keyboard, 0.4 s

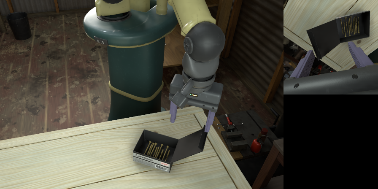R 123 469 454, 0 100 0, -93 0 36, 76. Camera 1520, 0 64 77, 100 0 0

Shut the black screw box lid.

> d12 f45 s5
